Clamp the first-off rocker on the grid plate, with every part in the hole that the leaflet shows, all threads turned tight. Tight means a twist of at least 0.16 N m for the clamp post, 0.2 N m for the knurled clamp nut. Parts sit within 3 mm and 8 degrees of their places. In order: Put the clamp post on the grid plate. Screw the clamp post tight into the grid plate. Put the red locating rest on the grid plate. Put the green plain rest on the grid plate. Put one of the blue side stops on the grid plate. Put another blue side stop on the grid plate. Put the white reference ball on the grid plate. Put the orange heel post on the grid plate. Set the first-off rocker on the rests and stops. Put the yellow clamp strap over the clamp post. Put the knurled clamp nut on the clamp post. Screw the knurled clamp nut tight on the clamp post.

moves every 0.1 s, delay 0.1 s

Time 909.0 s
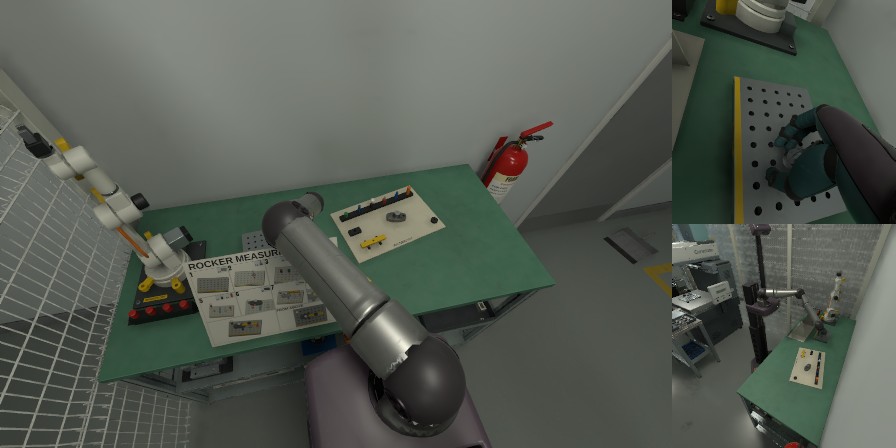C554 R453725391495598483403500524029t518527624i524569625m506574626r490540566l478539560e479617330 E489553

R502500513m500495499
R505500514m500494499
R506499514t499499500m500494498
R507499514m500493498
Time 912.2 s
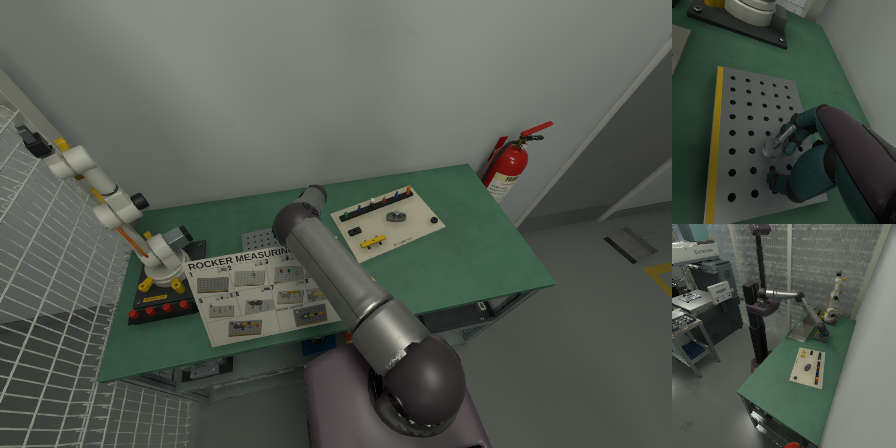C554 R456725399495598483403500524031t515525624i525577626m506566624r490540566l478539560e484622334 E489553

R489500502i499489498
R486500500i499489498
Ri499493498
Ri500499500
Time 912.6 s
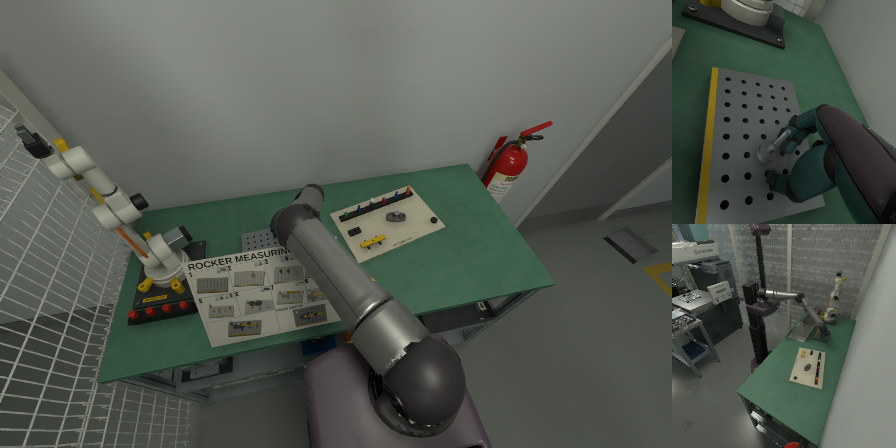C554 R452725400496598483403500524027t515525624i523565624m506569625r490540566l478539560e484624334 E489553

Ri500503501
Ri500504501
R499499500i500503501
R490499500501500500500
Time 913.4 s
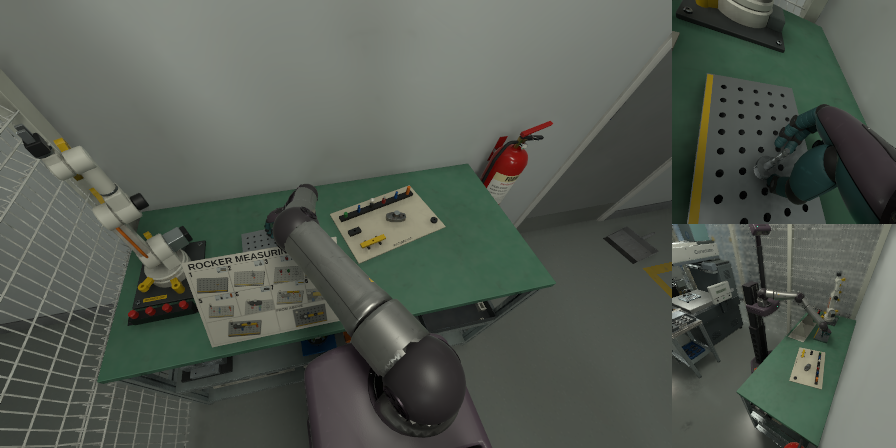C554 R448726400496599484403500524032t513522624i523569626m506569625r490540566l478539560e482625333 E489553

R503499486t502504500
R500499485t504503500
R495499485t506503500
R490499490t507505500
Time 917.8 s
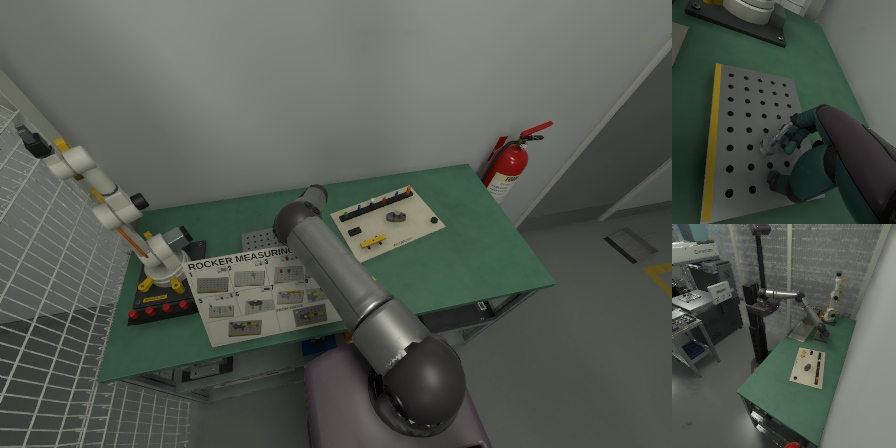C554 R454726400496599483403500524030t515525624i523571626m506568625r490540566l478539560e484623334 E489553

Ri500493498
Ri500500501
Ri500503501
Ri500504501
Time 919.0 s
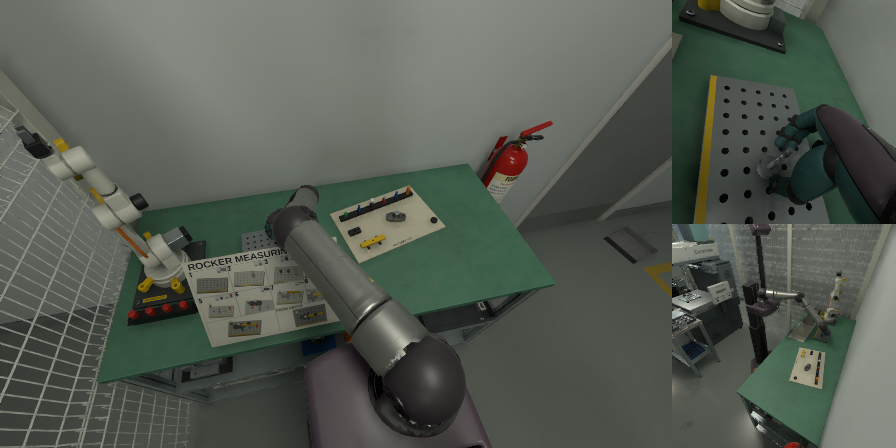C554 R448726398495598483403500524032t511522624i524569625m506569625r490540566l478539560e482623332 E489553

R496499486500500500500t506504500
R490499490t507505500
R490499492t506506500
R509499488t505508499
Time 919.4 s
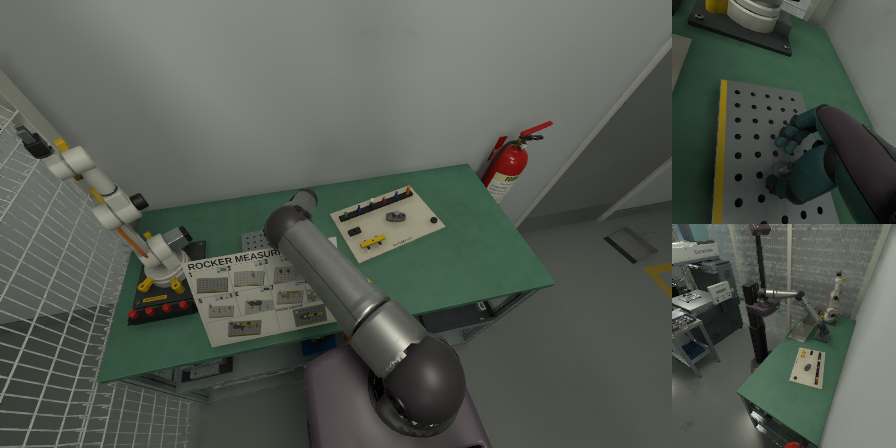C554 R446726394496598483403500524034t517520625i524569625m506569625r490540566l478539560e479621331 E489553

R528499483
R528499488t499504499
R514499498t497499500
R503499508t496497500m500498500
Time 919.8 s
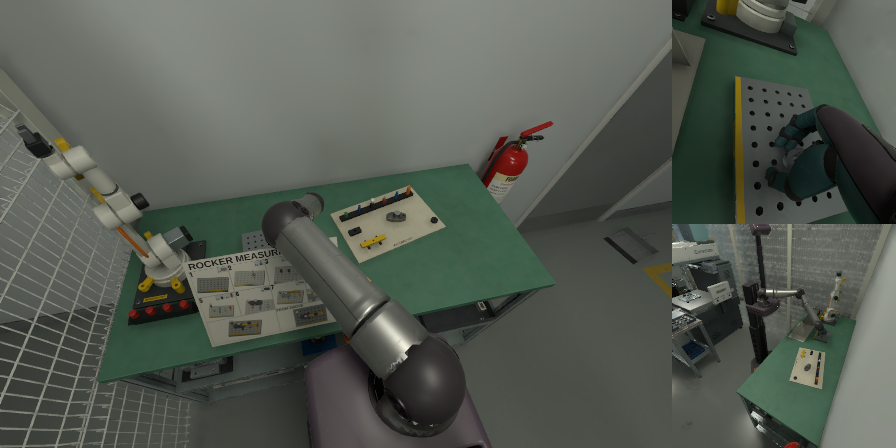C554 R453726391495598483403499524029t518527624i524569625m506573626r490540566l478539560e479617330 E489553

R502500513
R504500515m500496499
R506500515
R508500514m499495498
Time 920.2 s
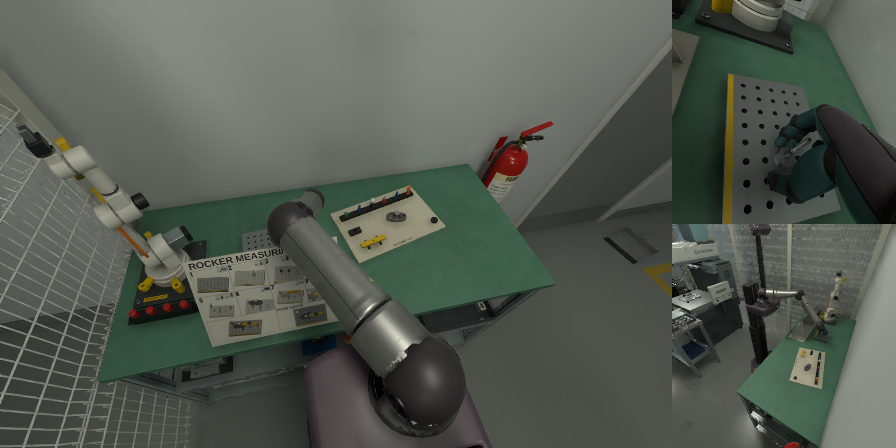C554 R453726395495598483403499524031t515525624i524570625m507572626r490540566l478539560e482620332 E489553

R509500513
R512499510m499497499
R512499507i499494499m500500501
R502499505i499492499m500502501
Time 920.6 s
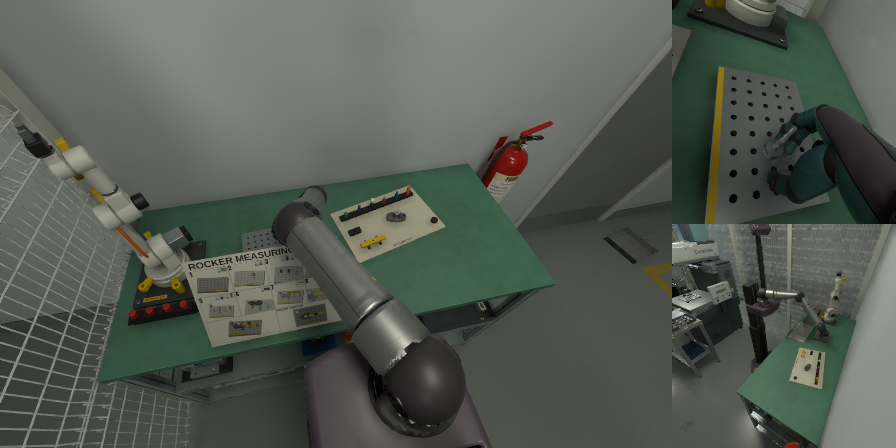C554 R456726399495598483403499524032t515525624i524576626m506567625r490540566l478539560e485622334 E489553

R489499502i499489499
R486499500i499489498
Ri499492498
Ri500499500
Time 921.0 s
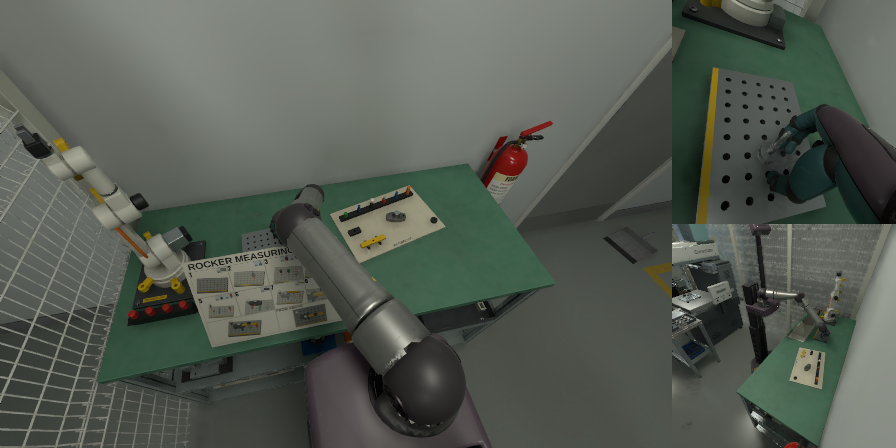C554 R452726400495598483403500524027t515525624i523565624m506569625r490540566l478539560e484623334 E489553

Ri500504501
hold
R501499498502500500500
R499499490510500498500
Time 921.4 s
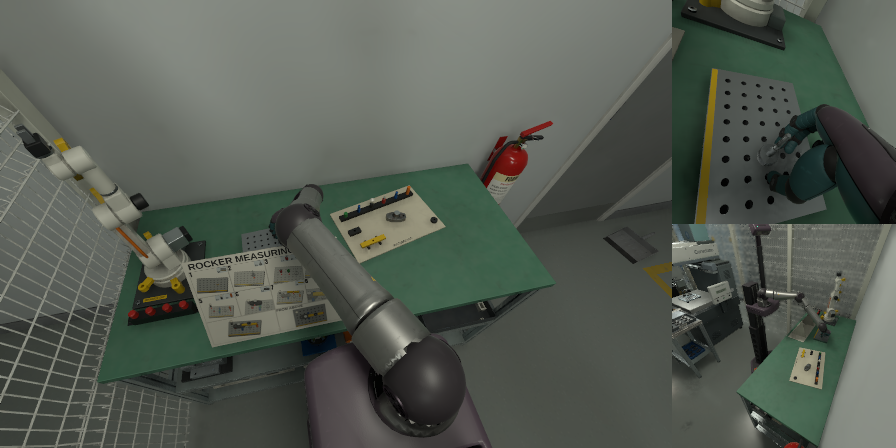C554 R452726400495598483403500524029t515524624i523568625m506569625r490540566l478539560e484623334 E489553

R498499482517499496500
R498499482516491496500
R500499489509482498500
R502500498503472499500
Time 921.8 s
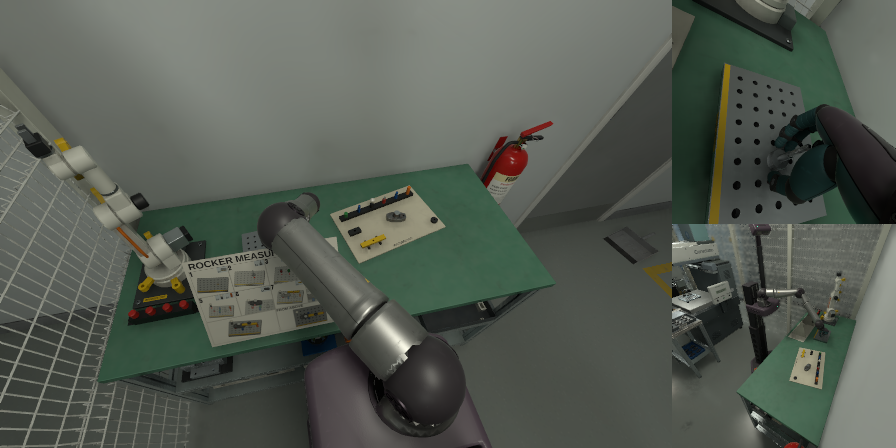C554 R451726396500600500401500516029t515524624i523569625m506569625r490540566l478539560e477617329 E489553

R503500501500466500500t500504500i500496500m500495500
R505500501500466500500
R506499501500471500500i500495500m500495500
R506498501500481500500t500503500i501500500
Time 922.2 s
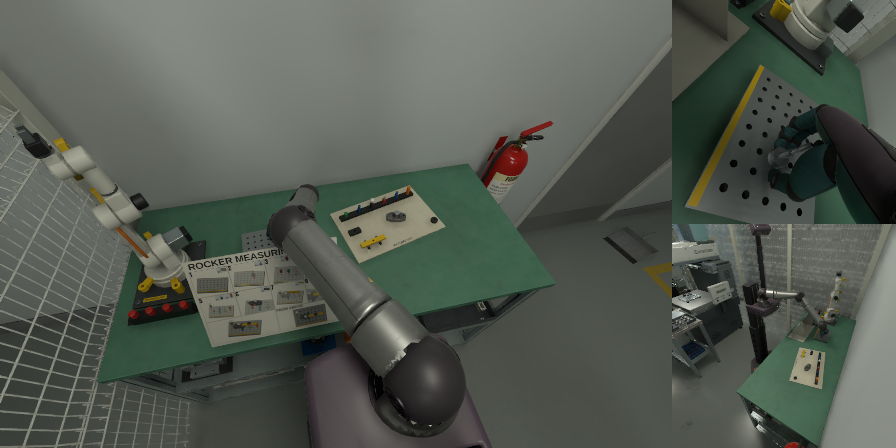C554 R452726396500600500403500477023t515528624i523567626m506566626r490540566l478539560e483625333 E489553

R505499500t500503501m500500499
Rt500503500i500499499m500500499
Rt500504500
Rt500505500m500499500
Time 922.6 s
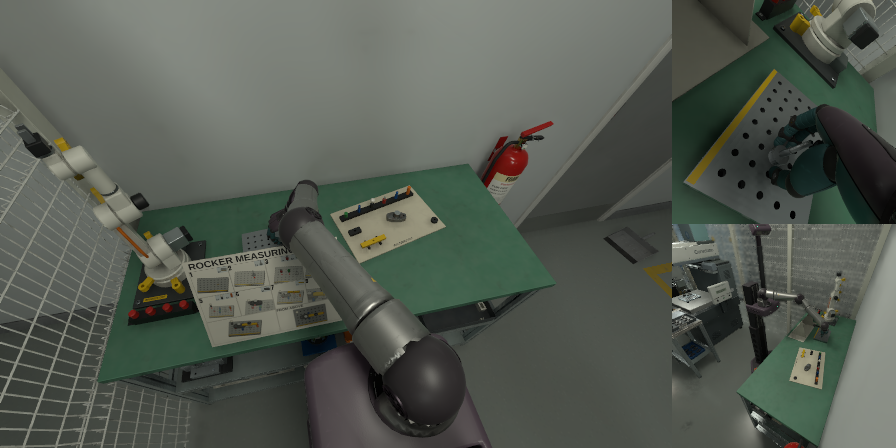C554 R453726396500600500405500469022t515531624i524569626m506568626r490540566l478539560e485627334 E489553

Ri499499500
Rt500504500
Rt500504500
Rt500503500
Rt501514495i499491498m500491497r500500499l501500499
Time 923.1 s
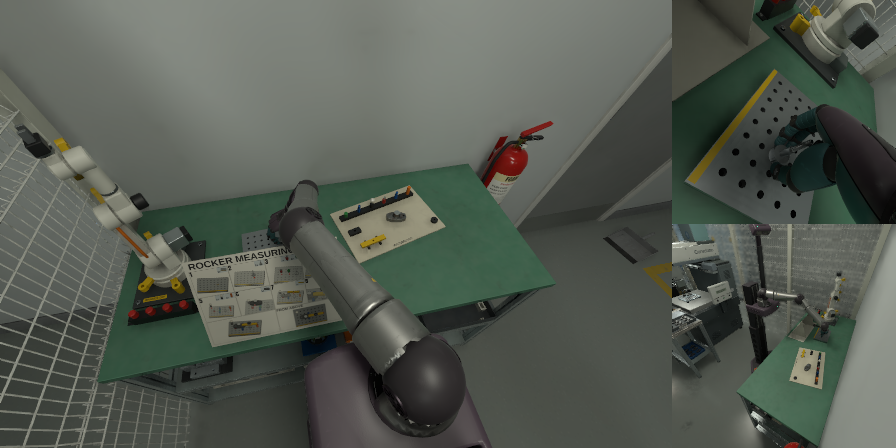C554 R453726396500600500405500469018t515536625i524570626m506569626r490540566l478539560e485627335 E489553

Rt503528487i498483495m500484493r500500497l501500497
Rt505538478i497477492m499478490
Rt506536479r500500497
R502499499500502500500t507536479i497477492m499478490r500500497l501500497
R502498499500509500500t507535480
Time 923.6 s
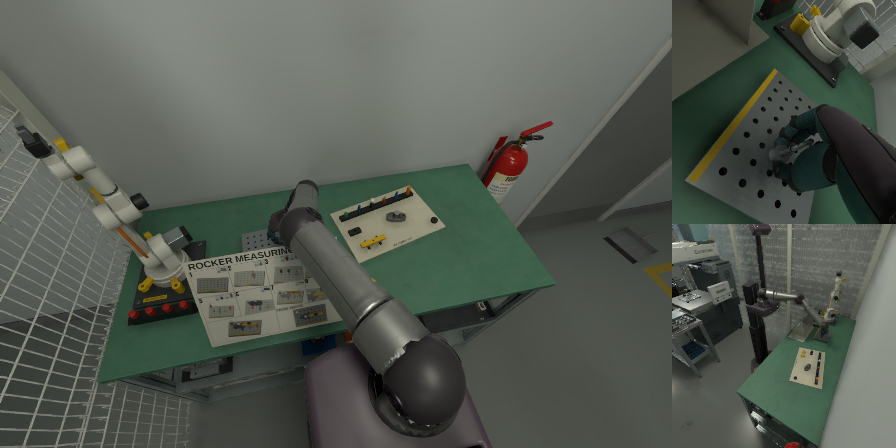C554 R453726396500600500405500469013t514539623i523569626m504566625r490540563l479539557e485627334 E489553

R502498498500517500500r500500497
R502498497500528500500i497475491m502484492r500500497l500500498e481480488
R502498496500536500500
R501498496500541500500
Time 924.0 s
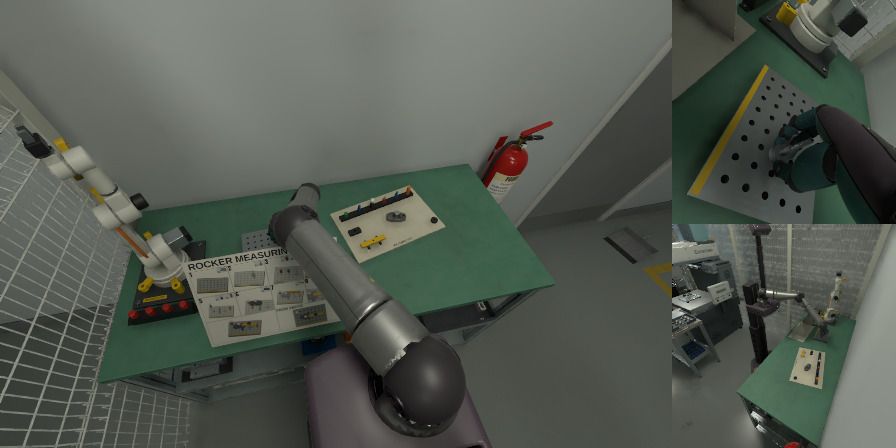C554 R453726396499600500400499490011t513540623i525568625m503563624r490540559l479539554e480621331 E489553

R501498495500542500500t509535480r500501498l500501498
R501498496500537500500
R501498497500530499500t513535480i494479492m501481492
R502498499500519499500t514535480m501480491r499501499l500501499
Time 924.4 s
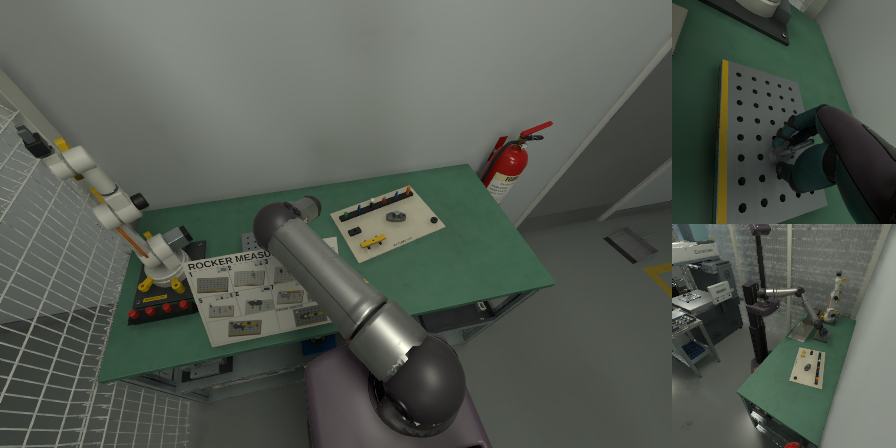C554 R453726395499600500407499536010t508540623i526565625m504566625r491540557l479540552e474612325 E489553

hold
Rt516535479r499502499
hold
Rt517535479l500501500
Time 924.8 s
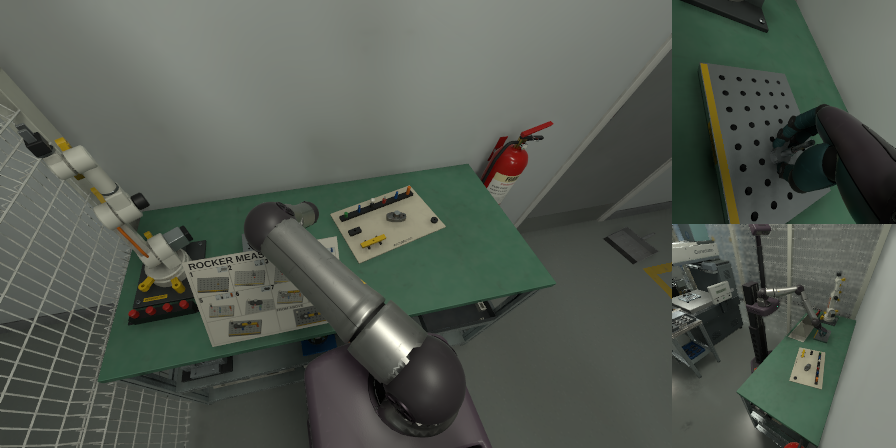C554 R453726395499600500412499547010t508540623i525565625m504566625r490542556l478541551e473611324 E489553

R502498500500502500500
R502498500500509500500
R502498499500518500500t518535479i495479491r500501500
R501498499500524499500
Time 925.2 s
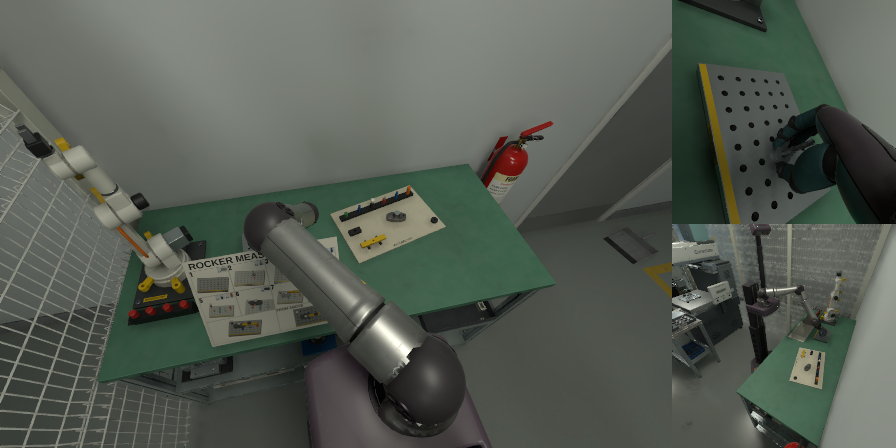C554 R453726395499600500414499551010t509540623i525565625m504566625r490542556l478542551e472610323 E489553

R502498499500525499500
R502498499500518500500
hold
Rt518536478
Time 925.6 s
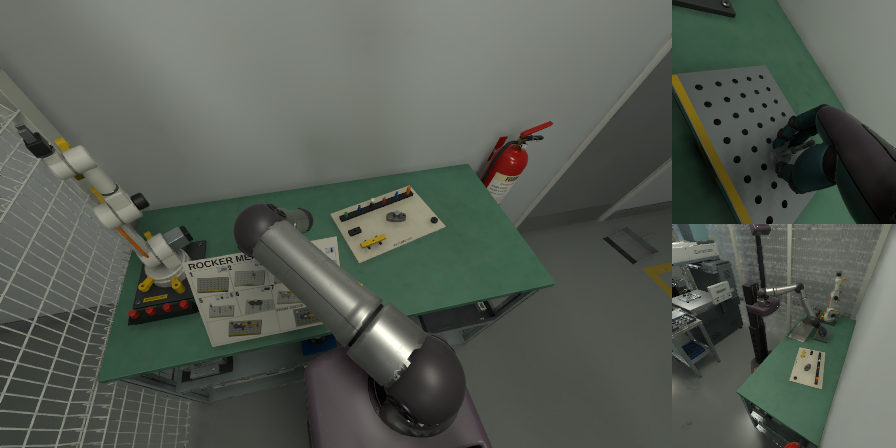C554 R453726394499600500429500570011t510540623i525564625m504567625r490543556l478542551e470608320 E489553

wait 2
Rt511519492i497489497m501488496
Rt499500500i500499500m500499500
Rt500498500i500502500m500502500
Rt500496500i499504500m499504500
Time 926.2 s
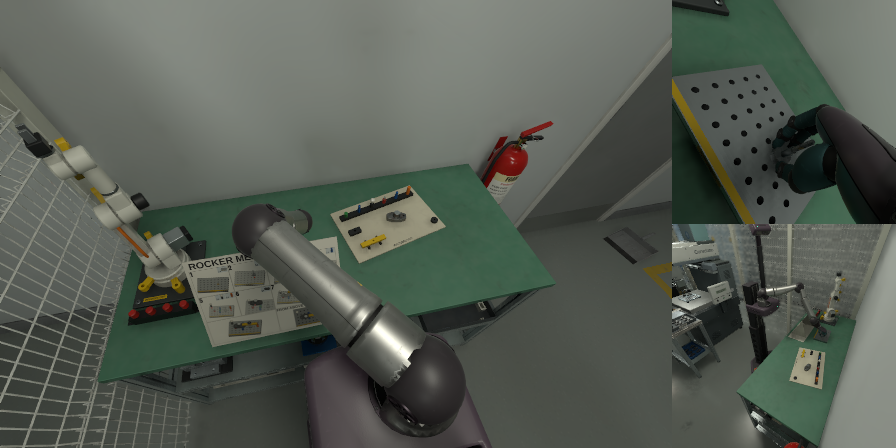C554 R452726394499600500430499571013t509539623i526565625m504568626r490543556l478542551e470608320 E489553

Rt502486500i500508499m500508499r500499502l500499501
Rt504485501i499508500m501507500r500500504l501498505
R501500499t504489501i498507500m502501500r500499505l500499503
Ri498501500m502495500r500499503l501498505e497503497
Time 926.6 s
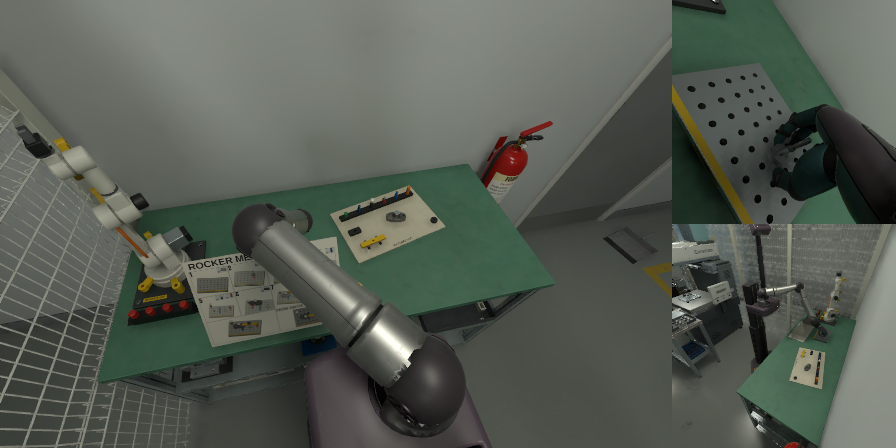C554 R453726395499600500431500572034t512525624i526574625m504576625r490542559l478540554e470607320 E489553

Rt502499500i498495500r500497504l501499504
R499499499t501500500m501497500
Rr500499503
R500499501r500500502l500500501
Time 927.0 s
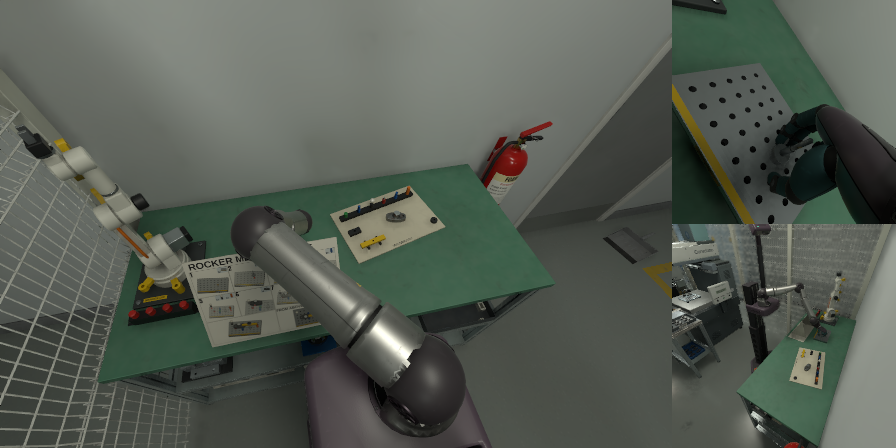C554 R452726395499600500431500572032t514523624i524571625m506570625r490540563l479539558e469609319 E489553

R500499501r500500502l500500501
R499499501r500500502
R499499500
R499499500
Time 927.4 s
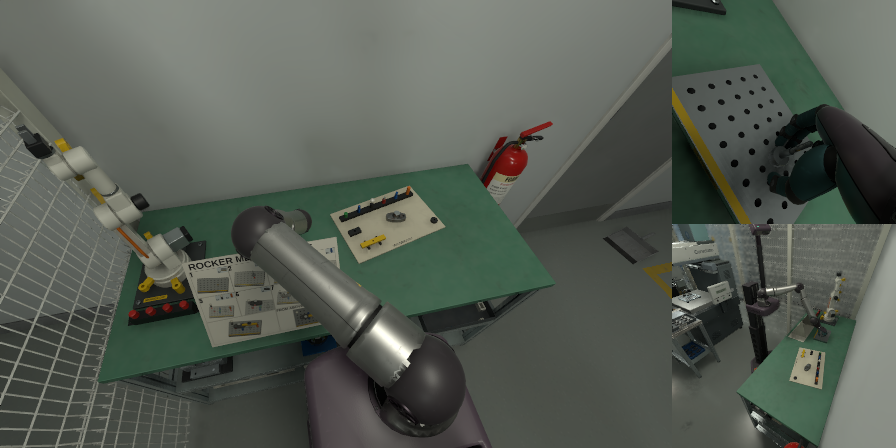C554 R452726395499600500431500572032t514523624i523570625m506570625r490540566l479539559e469609319 E489553

hold
R500499500
hold
hold
hold
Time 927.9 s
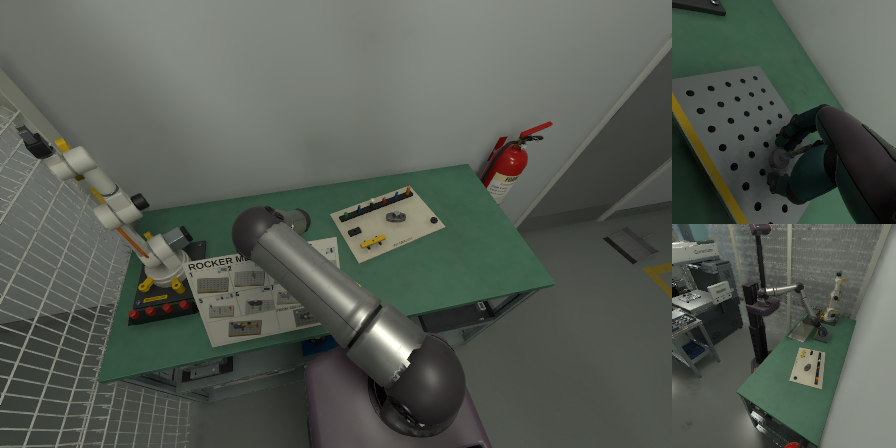C554 R451726395499600500431500572032t514523624i523570625m506570625r490540566l479539559e469609319 E489553

R501499499500490499500
R501499499500478499500
R502499500501466499500
R503499500500460500500t501504500i500496500m500495500
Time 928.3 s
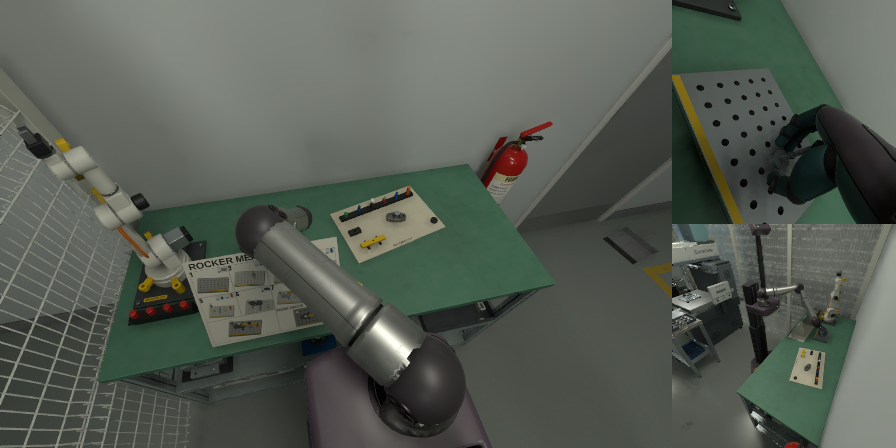C554 R451726396501600500417500556032t514523624i523570625m506570625r490540566l479539559e472610323 E489553

R505499500500460500500
R508499500499466500500i500496500m500495500
R508499499499478500500t500503500i500496500m500495500
Rt500503500i500501500m500499499
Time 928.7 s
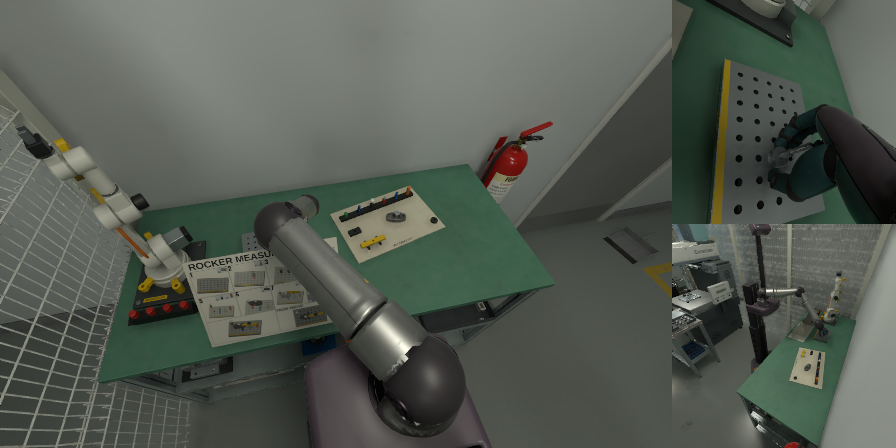C554 R452726396501600500401501517025t515527624i524568626m506567626r490540566l479539559e477616328 E489553

R504500498500497501500m500499499
Rt500503501i500499500
Rt500503500
Rt500504500i500499499m500498499
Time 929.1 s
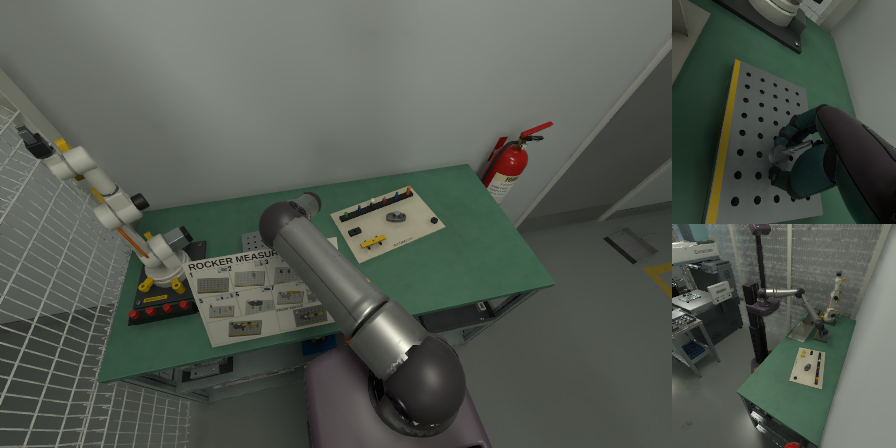C554 R453726396500600500401500514023t515531625i524570626m506568626r490540566l479539559e478616329 E489553

Rt500505499i500499499
Rt500504500m500498499
Ri499500500m500499499
Rt500502500
Rt500503500m500499500
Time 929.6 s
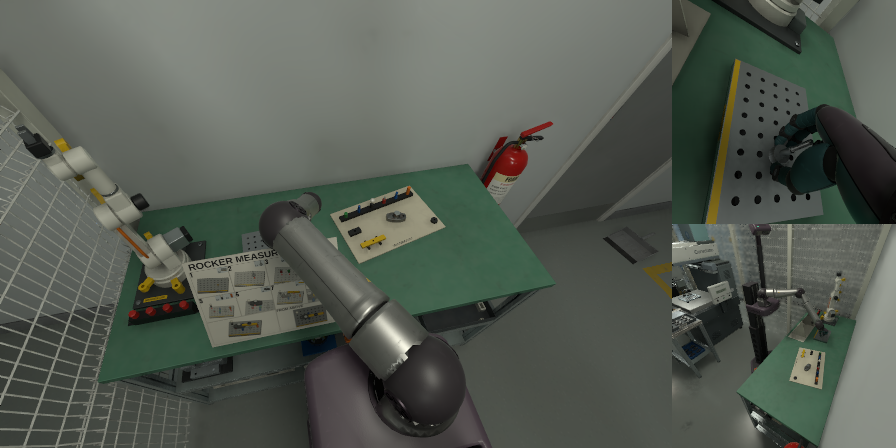C554 R453726396500600500401500514019t515536624i523571626m506570626r490540566l479539559e478616329 E489553

Rt500503500i500499500m500499500
Rt500499500
R501499499500501500500t501513495i499491498m500491497r500501498l500500499
R501499499500508500500t503528487i498484496m500484494r500500497l500500497e495499496
R501499498500516500500t505537479i498479493m499479491l501500497
R501499497500526500500r500500497
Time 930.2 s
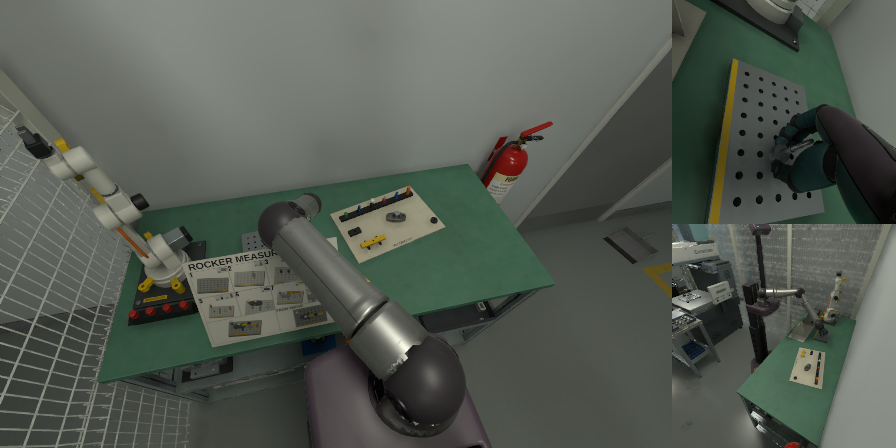C554 R453726395500600500402500522015t515539623i524569625m506568625r490540564l478539557e477615328 E489553

R500499496500534500500i497479493r500500497l501501498
R500498496500539500500l501501498
R500498497500540500500r500500497l500500498e482484478
R500498498500535499500t511534480l500500498
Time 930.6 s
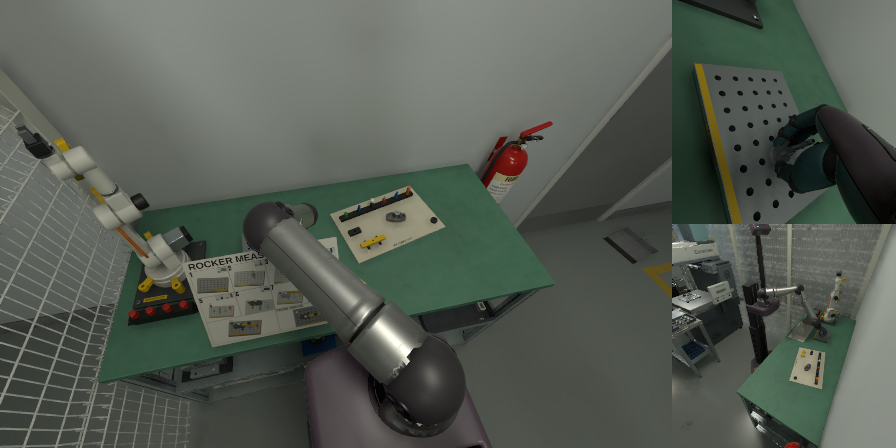C554 R453726394499600500421500561011t509540623i525566625m504567625r490540561l479540555e471609322 E489553

R501498498500528499500
R502498499500517499500t516534480i496484494m501480490r500501497l500501498
hold
Rt519534480m500478490l500501498
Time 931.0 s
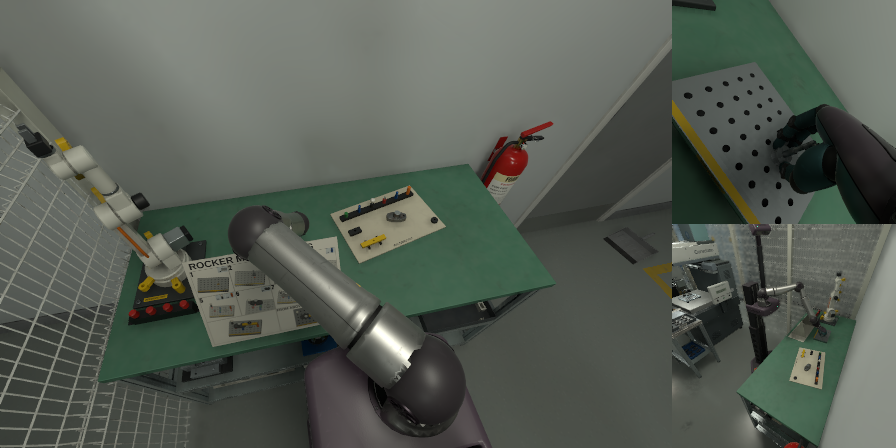C554 R452726394500600500438500578010t506541622i525564624m506569625r490541557l478541552e469607318 E489553

hold
R504498500501501500500t521534480r500501499l500501499
hold
hold
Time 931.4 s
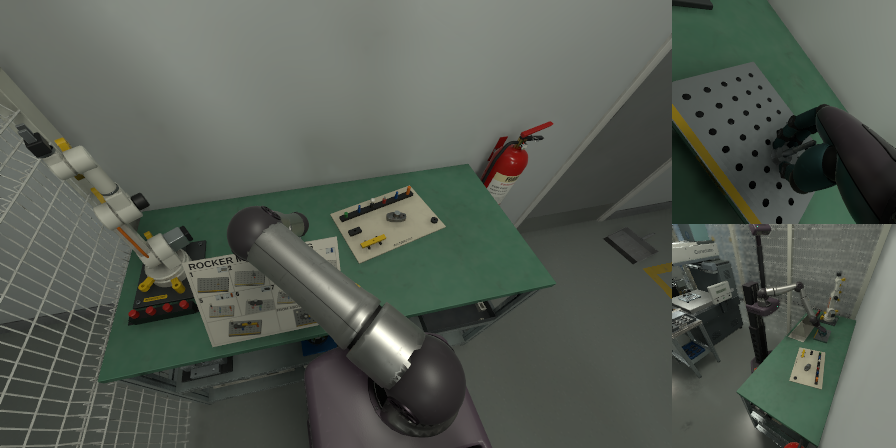C554 R452726394499600500438500579010t506541622i525564624m505569625r490541556l478542551e468607318 E489553

R504498500500501499500t522534479i495484494r499502499
hold
hold
hold
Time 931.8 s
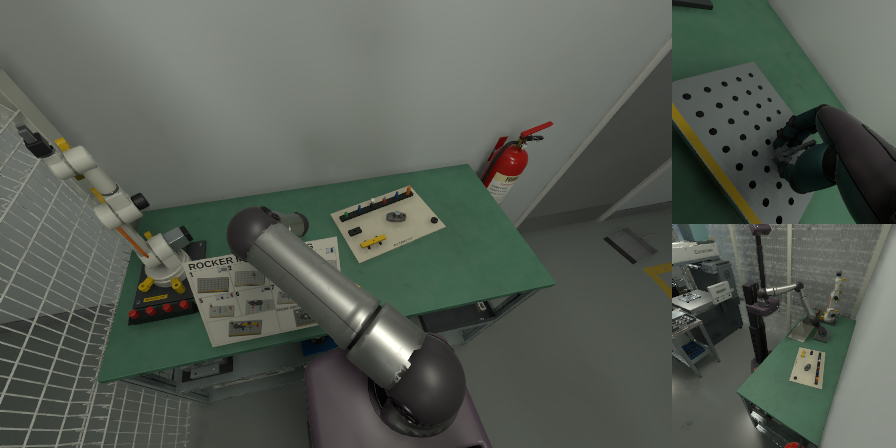C554 R452726394500600500438500578011t508541622i526565624m505569625r490543556l478542551e468607318 E489553

Rt516528486i497487495m500482493
R503498501t506510497i498495499m500494498
Rt500499500i500501500m500501500
Rt500497500i499503500m500503500
Rt501495500i500505500m500504500
R503499501t504484501i500509500m501507500r500498504l501498503
Rt506485501i499508500m501504500l500499503
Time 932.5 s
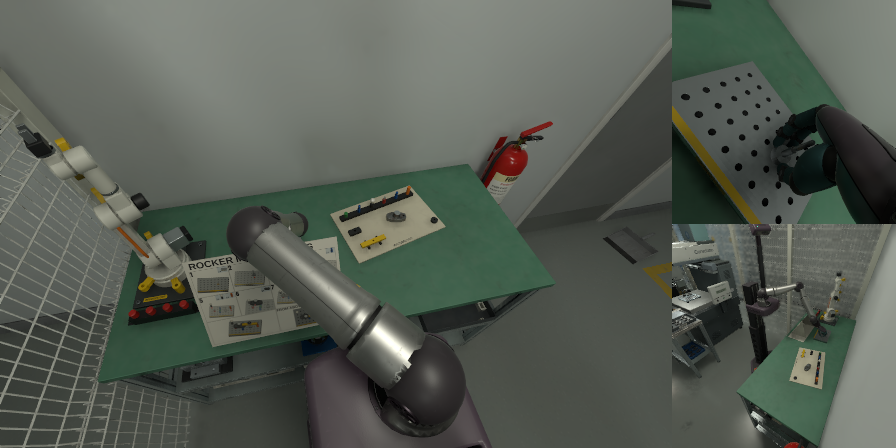C554 R453726394500600500439500579020t508537622i526570625m505573625r490543556l478542551e468607318 E489553

Rt505489501i497506500m501498500r500498507l501498505
Rt504496501i498499501m501494500r500500504l500499503
R500499499i499494501r500500503l500500502
R500499500i500494500r500500502l500500502
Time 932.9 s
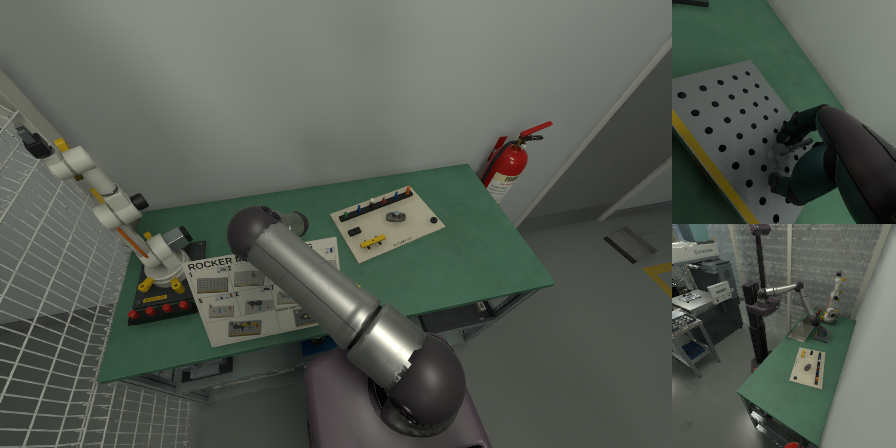C554 R452726394500600500439500579036t514523624i524575626m506572625r490541562l478540556e468607318 E489553

Rr500500502
R500499501r500500502
R499499501r500500502l501500502
R499499501
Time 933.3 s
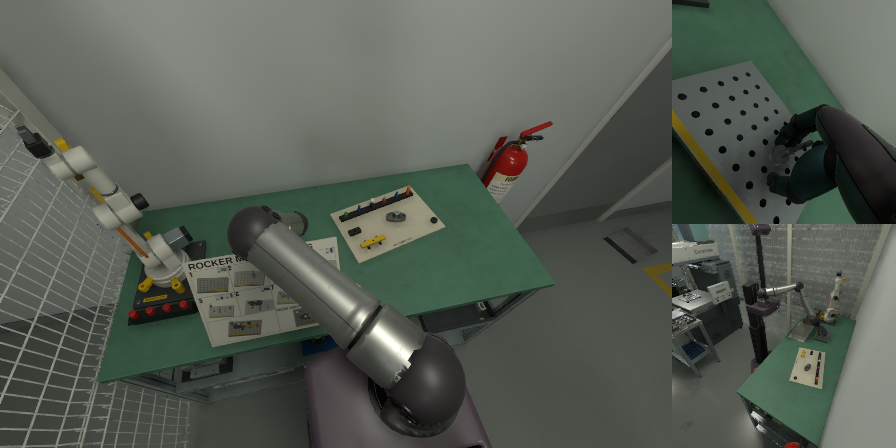C554 R452726395500600500439500579032t515523624i524570625m506571625r490541564l478540558e468607318 E489553

R499499501
Rl500499501
R500499500
hold
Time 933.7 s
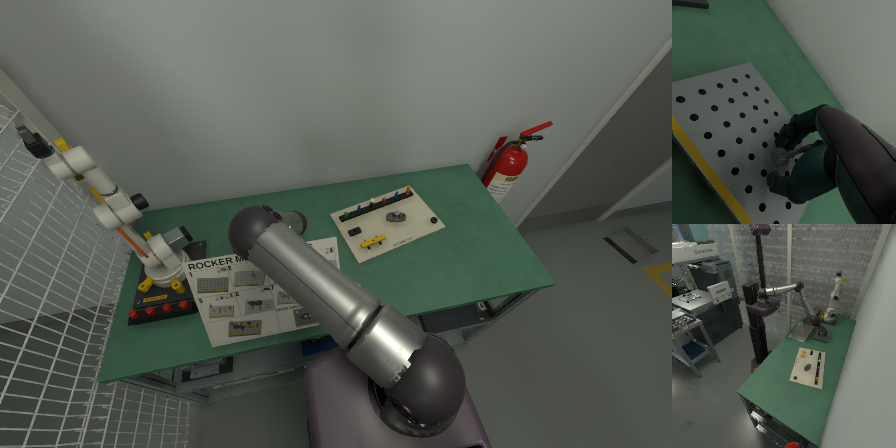C554 R451726395500600500439500579032t515523624i524570625m506571625r490541566l478539560e469607318 E489553

hold
R501499499500492501500
R502499499500484501500
R502499500500473501500e510511514
R502499500500466500500
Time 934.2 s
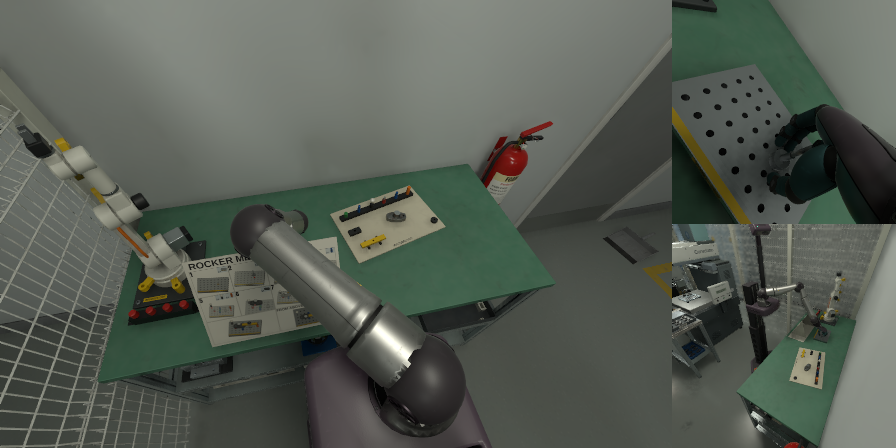C554 R451726395500600500430500572032t515523624i524570625m506571625r490541566l478539560e471608321 E489553

R501499500500461500500
R503499499500461500500t500505500i500496500m500495500
R506499499500465501500
R508499499500472501500i500496500m500495500
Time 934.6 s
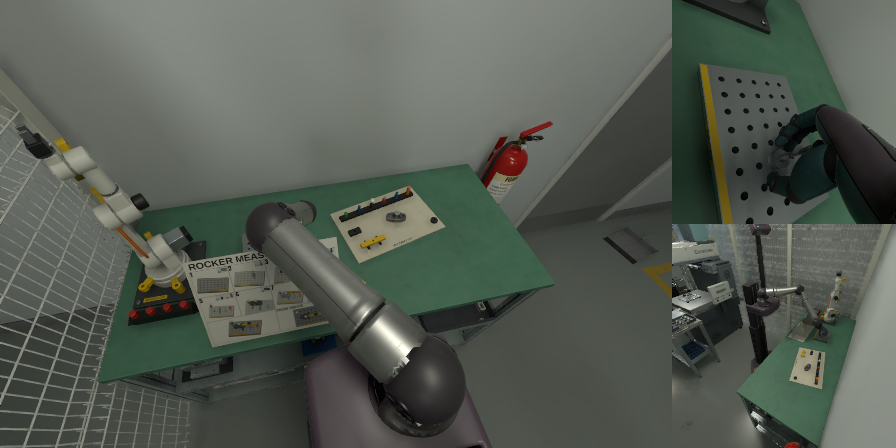C554 R451726395500600500406500534028t515525624i524568625m506568626r490541566l478539560e476614327 E489553

R507499500500483501500t500504500i500496500m500495500
Rt500504500i499500500m500499499
Rt500504500i500499500
Rt500504500m500499499
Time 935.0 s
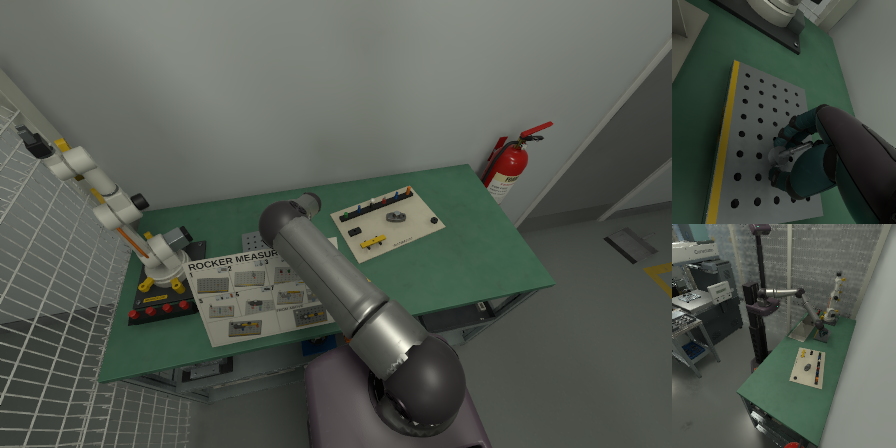C554 R453726395499600500401499514023t515530624i524568626m507568626r490541566l478539560e478616329 E489553

Rt500504500
Rt500504500m500498499
Rt500504500m500498499
Rt500504500
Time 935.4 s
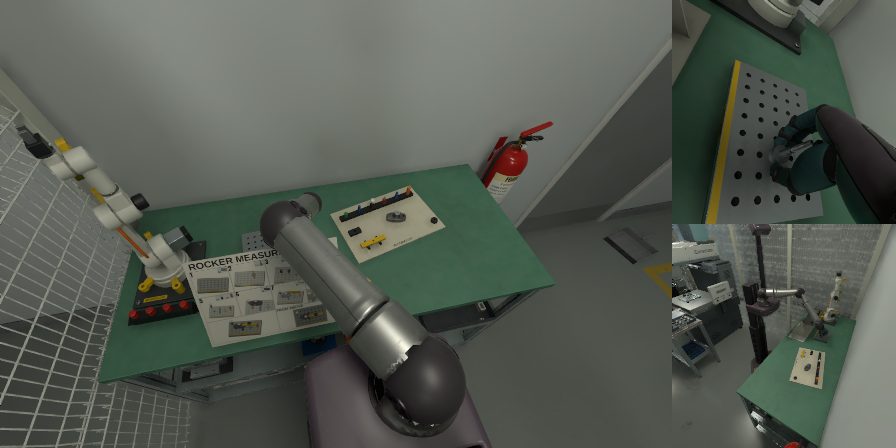C554 R453726396499600500401499514019t515535624i524569626m507569626r490541566l478539560e478616329 E489553

Rt500501500i499497499
Rt502514495i498489497m499491497r500500499l501501499
Rt503528487i497481495m499484494r500500497l501500497
Rt505537479i497476492m499478490
Rr500500497l501500497
R502499499500502500500i497476491r500500497l501500497
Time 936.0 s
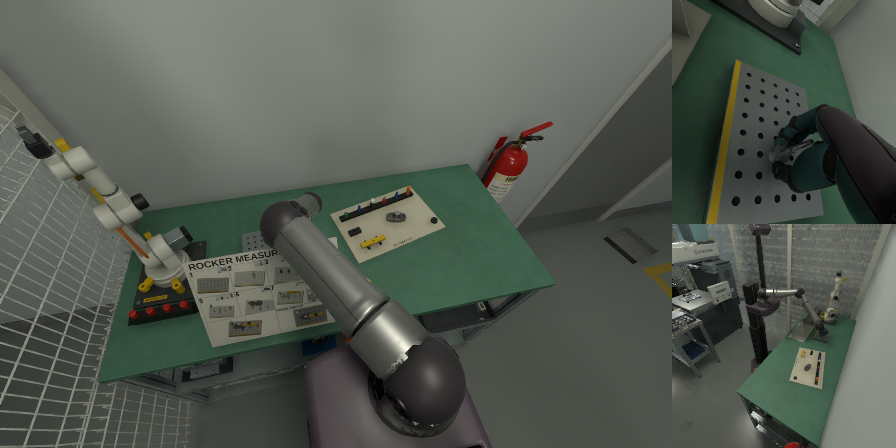C554 R453726396499600500401499514014t514539623i525568626m506567625r490541563l479539557e479616329 E489553

R501499498500508500500t507535480
R501499497500516499500r500500497l500500498
R501499497500527500500r500501497l500500498
R501499496500535500500e483485483
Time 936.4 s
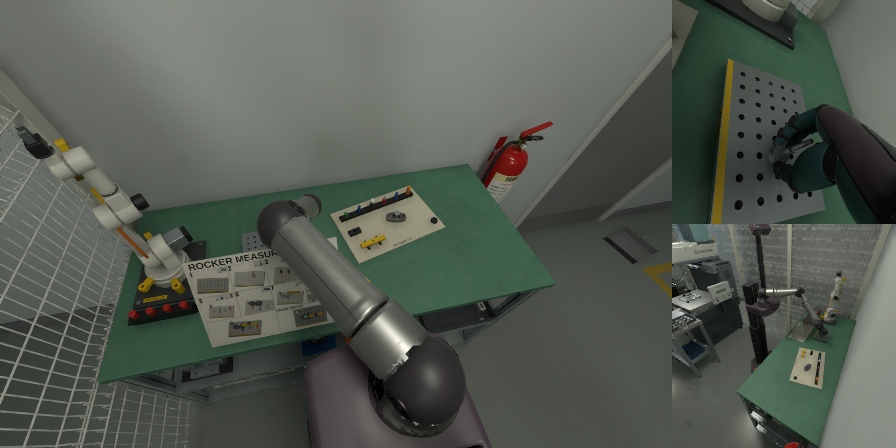C554 R453726395499600500404499529013t512539623i526567625m506567625r490541559l479539554e476613327 E489553

R501499496500540500500t510535480r500501497l500501498
R501499496500541499500
R501499497499536499500t514533482i495482493r500501498
R502499498499528499500t514527487i496487496m499482493l500501499
